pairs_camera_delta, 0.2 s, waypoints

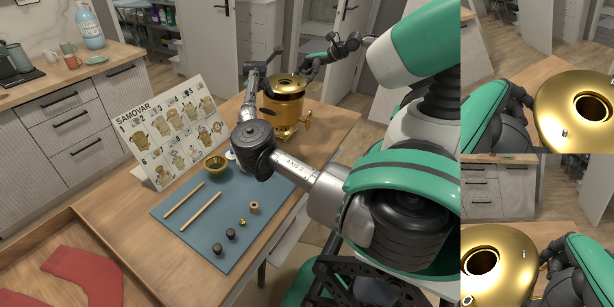R 291 -303 1038, -44 80 41, -45 -59 67, 32, tips 15 15 124, 15 79 125, 7 43 74, -10 40 66, -21 39 60. L 143 -244 989, 53 43 73, 45 58 -68, 32, tips 15 -14 124, 15 -79 125, 6 -44 74, -10 -40 66, -21 -39 60. Base. Camera 699, -6 -76 -65

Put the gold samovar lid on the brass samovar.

R: position x=+3 y=+10 z=+9 rotation rx=-1.9 ry=+0.1 rz=-0.9 grip=-1 thumb thumb_x=+2 thumb_y=+0 thumb_z=+1 index index_x=+1 index_y=-1 index_z=+0 middle middle_x=+0 middle_y=-1 middle_z=-1 ring ring_x=+0 ring_y=+0 ring_z=+0 little little_x=+0 little_y=+0 little_z=+0 | L: position x=-3 y=+10 z=+4 rotation rx=-1.7 ry=+0.2 rz=-0.1 grip=-2 thumb thumb_x=+2 thumb_y=-1 thumb_z=+0 index index_x=+1 index_y=+1 index_z=+0 middle middle_x=+0 middle_y=+0 middle_z=+0 ring ring_x=+0 ring_y=+0 ring_z=-1 little little_x=+0 little_y=+1 little_z=+0 | base forward=+0 left=+0 turn_left=+0.0
